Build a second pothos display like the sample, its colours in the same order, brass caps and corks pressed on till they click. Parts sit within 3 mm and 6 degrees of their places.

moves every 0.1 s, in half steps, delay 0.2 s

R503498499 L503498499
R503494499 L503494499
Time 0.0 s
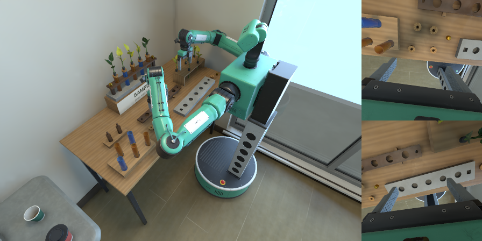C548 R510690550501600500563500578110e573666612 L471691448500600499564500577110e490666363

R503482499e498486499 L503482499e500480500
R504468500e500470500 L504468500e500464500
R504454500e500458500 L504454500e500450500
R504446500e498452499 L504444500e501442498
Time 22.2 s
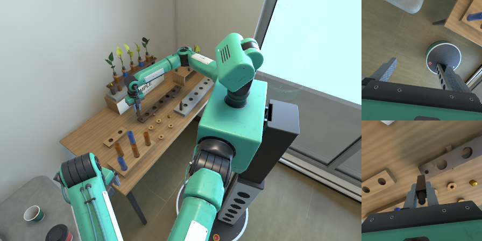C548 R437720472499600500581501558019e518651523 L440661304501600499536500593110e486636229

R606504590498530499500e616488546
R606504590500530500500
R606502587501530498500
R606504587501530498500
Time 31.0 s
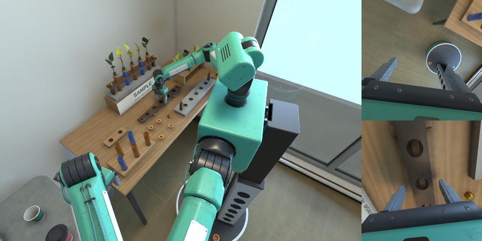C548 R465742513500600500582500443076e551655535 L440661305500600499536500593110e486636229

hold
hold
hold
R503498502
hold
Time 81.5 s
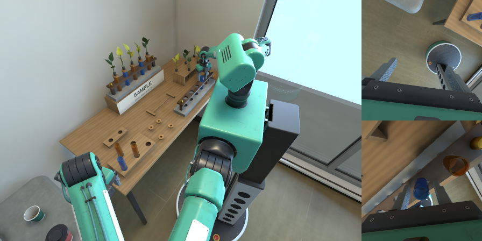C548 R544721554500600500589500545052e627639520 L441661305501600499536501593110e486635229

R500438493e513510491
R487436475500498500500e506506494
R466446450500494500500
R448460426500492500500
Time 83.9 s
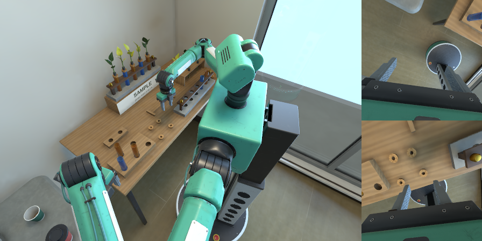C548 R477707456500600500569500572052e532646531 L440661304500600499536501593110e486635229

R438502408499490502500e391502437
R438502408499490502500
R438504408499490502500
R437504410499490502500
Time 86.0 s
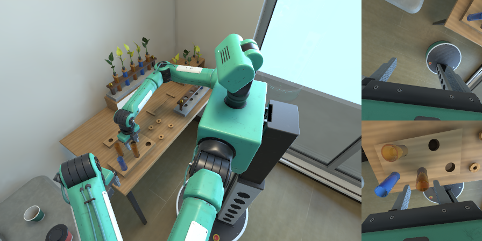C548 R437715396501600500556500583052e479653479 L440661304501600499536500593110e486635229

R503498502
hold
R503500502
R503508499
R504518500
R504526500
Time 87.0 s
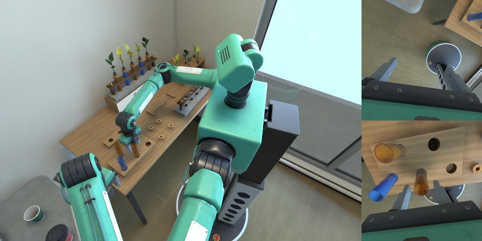C548 R438721396501600500556499583052e480656479 L440661304501600499536500593110e486635229

R503504502500500500460
R503500502500500500469
hold
hold
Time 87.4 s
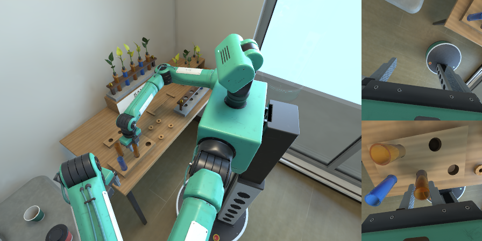C548 R438723396500600500556500583031e480657479 L441661304500600499536500593110e486635229

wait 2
R502482501
R503460502
R503436502
R507424507
R522416526
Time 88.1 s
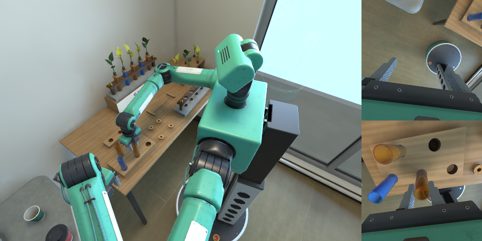C548 R438718396500600500556500583031e480653480 L440661304501600499536500593110e486635229

R536418547
R551430568
R560446581
R564462589
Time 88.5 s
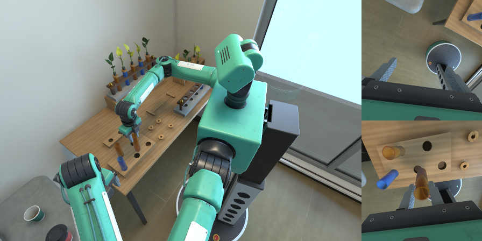C548 R442701403500600500556500583031e484645490 L440661304501600499536500593110e486635229

R566474590
R568480591e572484577
R568484591
R568488594
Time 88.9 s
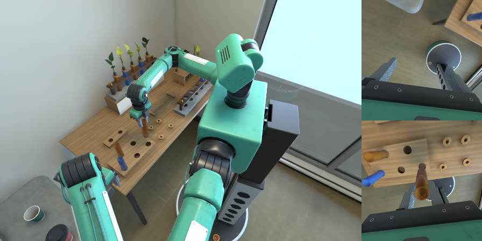C548 R454694421500600500556501583031e498641508 L440661304501600499536500593110e486635229

R568492594501498498500
R568492594
R568494594
R568494594
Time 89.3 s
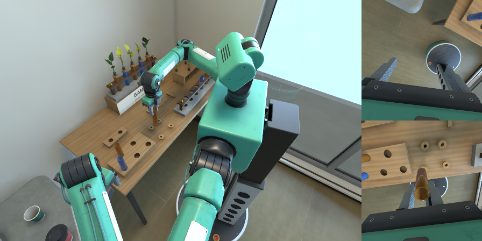C548 R468692441500600500555500584031e517640523 L441661304501600499536500593110e486636229

R568492594e619494548
R568492594e625492542
R566492593500500500500e630494531
R566494593
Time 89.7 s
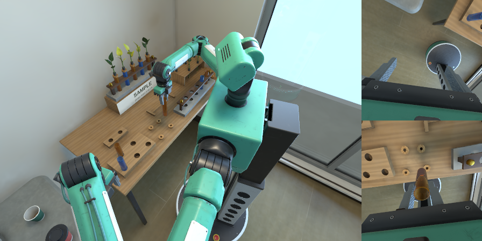C548 R481690461500600500555500584031e543640534 L440661304501600499536500593110e486636229

R566492593
R568492591
R568492591
R568494591
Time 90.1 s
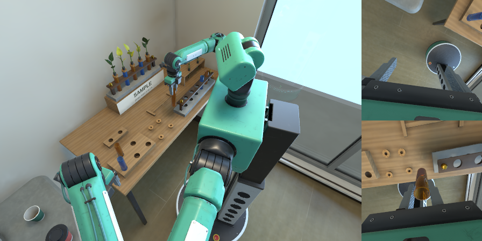C548 R494689480500600500555500584031e571640538 L441661305501600499536500593110e486636229

R568494591
R566494593
R565494592
R566496590502500501500
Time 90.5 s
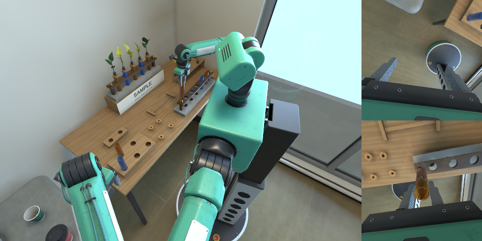C548 R508688500500600499555500584031e597639534 L441661305501600499536500593110e486635229

R566498590
R568504591e575500465
R566510590e561504468
R560518581e550504470
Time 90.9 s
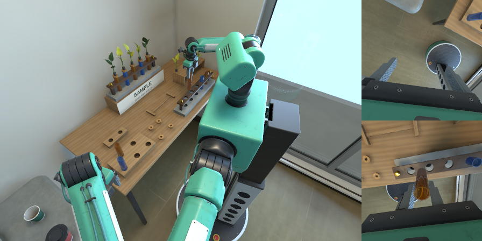C548 R521688520499600500555501584031e616639527 L441661305501600499536500593110e486635229

R551524568
R533528545
R518526524
R507516507
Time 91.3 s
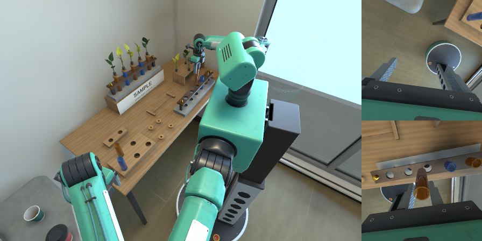C548 R532692536500600500555501584031e625639521 L441661305500600499536501593110e486635229

R503506499
hold
hold
hold
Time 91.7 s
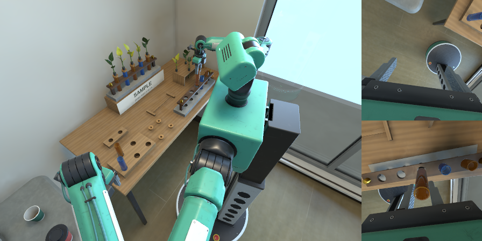C548 R533696538500600500555500584031e625638521 L441661305501600499536501593110e486635229

hold
R499496497
R500496496
R500498496
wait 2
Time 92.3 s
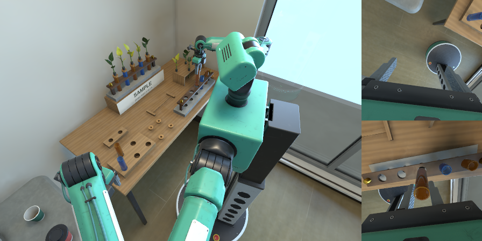C548 R533695538500600500555500584031e625638521 L441661305500600499536501593110e486635229

hold
R503504499
R504512500
R504518500
R503522499
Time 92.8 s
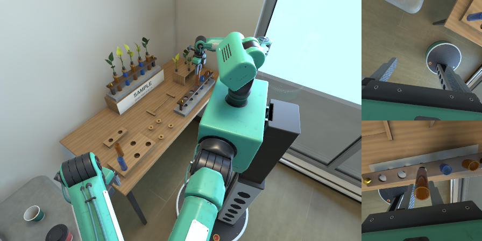C548 R533697538500600500555500584031e625638521 L441661305500600499536501593110e486635229

R501530498
R501538498
R500550500
R503558499
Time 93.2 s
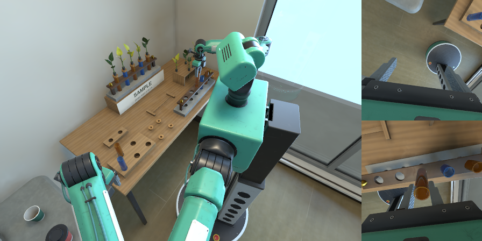C548 R533703538500600500555500584031e625638521 L441661305500600499536501593110e486635229

R503556499
R503548499e490508508
R501540498
R500532500
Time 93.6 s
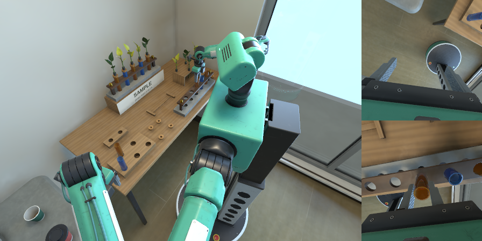C548 R534715538500600500555500584031e623638523 L441661305500600499536501593110e486635229

R501528498
R501520498
hold
R503500499
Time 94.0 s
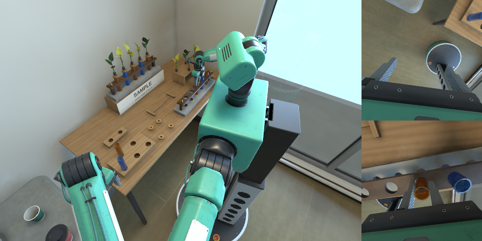C548 R533722538500600500555500584031e621638524 L441661305500600499536501593110e486635229

hold
hold
R503502499501500498521
hold
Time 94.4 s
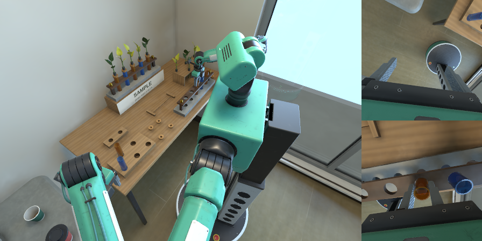C548 R533722538499600500555500584031e621638524 L441661305500600499536500593110e486635229

R501500498500500500500
hold
R501486498
R501468498
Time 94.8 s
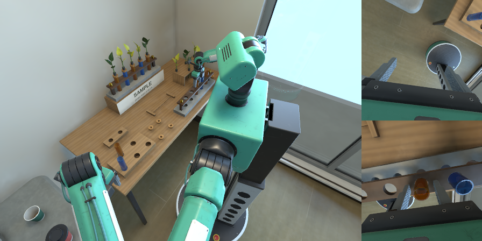C548 R533722538500600500555500584052e621638524 L441661305501600499536501593110e486635229

R500450496
R498436492
R484436473
R464446446
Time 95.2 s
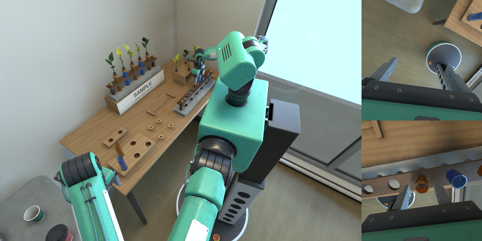C548 R533713537500600500555500584052e623638522 L441661305500600499536501593110e486635229

R445462422
R437474410
R434486403
R434492403
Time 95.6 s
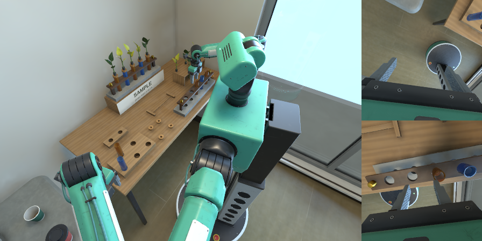C548 R523704523500600501555500584052e616638527 L441661305500600499536501593110e486635229

R436498404
R435500406
R433502405e387510532 Le502498501
R434502403e378506526
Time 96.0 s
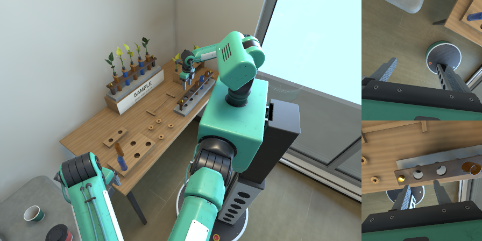C548 R509704502500600501555499584052e596641534 L441661305500600499536501593110e486635229

R436502404
R436504404
R435504406
R435504406
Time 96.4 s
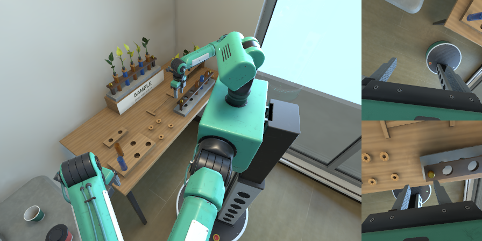C548 R495705482500600501555499584052e569642538 L441661305500600499536501593110e486635229

R435504406e364506482
R436504404
R436502404
R436502404
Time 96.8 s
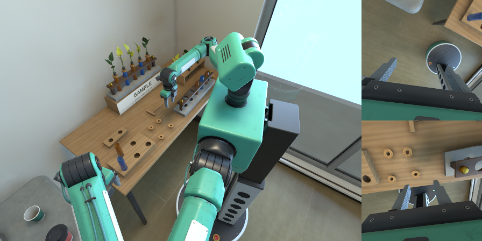C548 R482706462500600501555499584052e540644534 L440661305500600499536501593110e486635229

R435504406
R436504407
R436504407
R436502407
